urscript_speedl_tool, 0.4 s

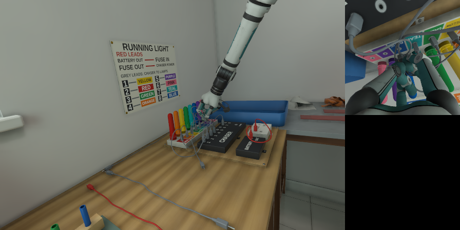R 130 242 835, -43 85 31, -82 -51 26, 23, tips 0 31 93, 11 -2 143, 10 -6 122, 7 -16 111, -12 -3 143. Base. Camera 319, -3 24 97, 99 13 0

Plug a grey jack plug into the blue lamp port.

speedl(in_tool([-0.001, 0.007, 0.018, 0.01, 0.01, 0.03]), a=5)
rq_move(216)
set_thumb([0.000, 0.000, 0.000])
set_index([0.000, 0.000, 0.000])
set_middle([0.000, 0.000, 0.000])
set_ring([0.000, 0.000, 0.000])
set_little([0.000, 0.000, 0.000])
set_base([0.000, 0.000, 0.000])
